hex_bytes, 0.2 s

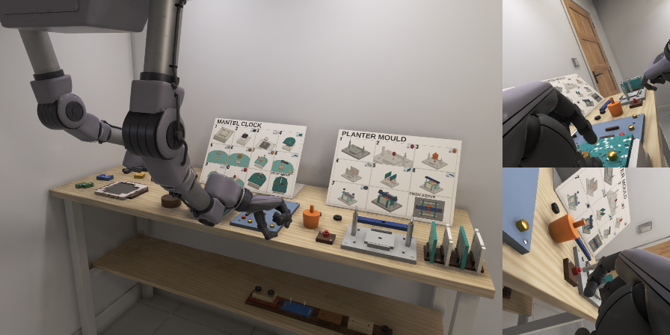R 98 455 899, 53 80 -27, 75 -30 60, 20, tips 15 24 109, 23 74 110, 5 43 74, -11 40 66, -27 38 59. L -193 416 1135, 60 76 -25, -80 59 -12, 6, tips 15 -32 124, 22 -61 125, 5 -44 74, -11 -40 66, -27 -38 59. Base. Camera 511, 1 28 96, 100 -2 0

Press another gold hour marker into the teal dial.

8C78497DC8D4917898D458008008007FB7F1809800800800800800800800800800800800800800800800F1C800800800800800800800800800800800800800800800800800800
